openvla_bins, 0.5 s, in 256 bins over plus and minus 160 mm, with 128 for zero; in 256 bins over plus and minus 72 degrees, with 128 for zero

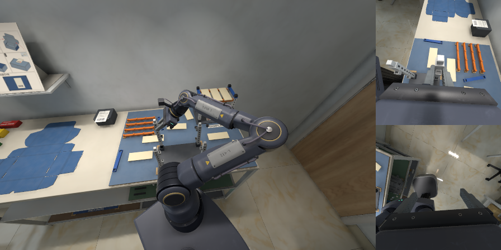R 512 263 207, 0 66 75, 61 60 -53, 110. L -152 9 640, -70 54 48, -13 -75 65, 17. Base. Head 53 49. Camera 726, 0 -66 -75

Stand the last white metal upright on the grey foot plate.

128 128 128 128 128 128 255 129 135 132 128 128 128 0 128 128 128 128 128
